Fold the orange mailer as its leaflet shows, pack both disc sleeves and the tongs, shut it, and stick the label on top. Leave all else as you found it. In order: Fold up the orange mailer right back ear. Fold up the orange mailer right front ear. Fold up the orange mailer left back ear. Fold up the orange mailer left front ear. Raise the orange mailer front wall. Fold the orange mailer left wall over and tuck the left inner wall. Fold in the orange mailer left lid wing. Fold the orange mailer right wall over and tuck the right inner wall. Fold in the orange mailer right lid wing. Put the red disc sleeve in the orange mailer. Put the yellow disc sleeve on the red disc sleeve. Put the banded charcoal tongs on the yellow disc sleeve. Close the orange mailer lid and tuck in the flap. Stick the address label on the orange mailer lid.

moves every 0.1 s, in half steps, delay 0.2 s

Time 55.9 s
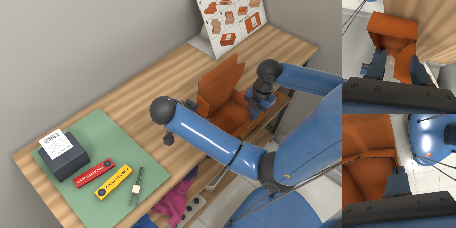C550 R572707422500600500569500427002e650650405 L523686399544579542431499572038e567650331

L563532494459500539500
L563530514462500539500
L554536519468502534500
R499502502500500500522 L542546515476502524466
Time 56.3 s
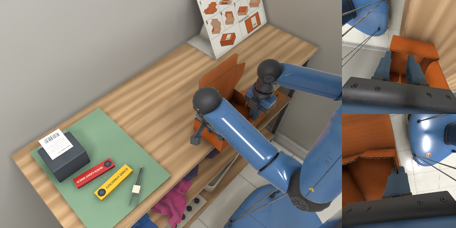C550 R573707422500600500569500428002e650650405 L537693393516598515431500572034e576650322

L524556511487500513500
R498500503 L509560505495500503500
L501540498
R498498503 L500514500
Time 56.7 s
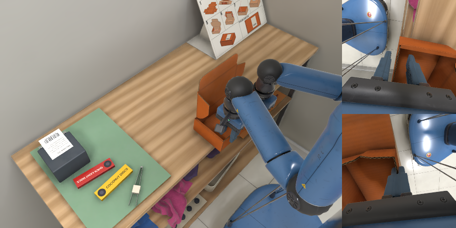C550 R572707422500600500569500428002e650650405 L545704396500600500431500573030e575650322

R499464502
R500426500
R500436500
hold
